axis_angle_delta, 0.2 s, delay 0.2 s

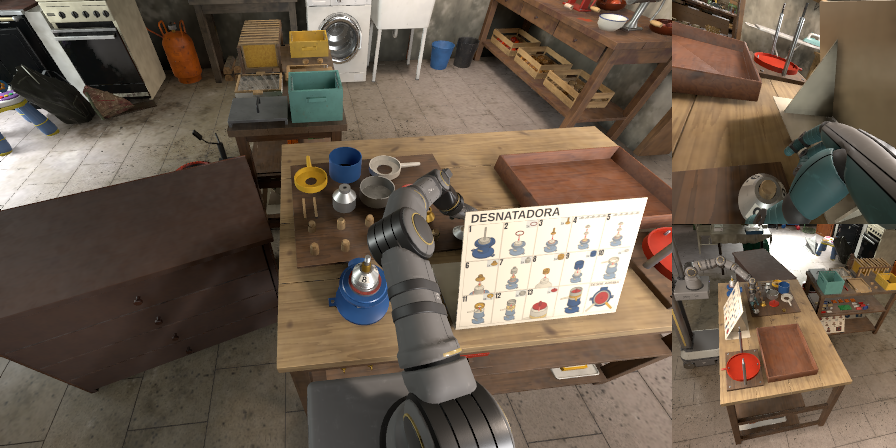R 567 -287 72, 33 -28 -90, -62 -79 2, 50, tips 13 -3 104, 12 82 105, 5 37 62. Base. Head -6 49. Camera 18 150 741, 66 -7 -75, -10 -99 0

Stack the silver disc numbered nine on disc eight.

position: 0.0 -0.4 -1.7; rotation: -0.07 -0.62 -0.78 0.3; gripper: 5.0; thumb: 0.0 0.1 0.0; index: 0.0 0.0 0.0; middle: 0.0 0.0 0.0
base: 0.0 0.0 0.0
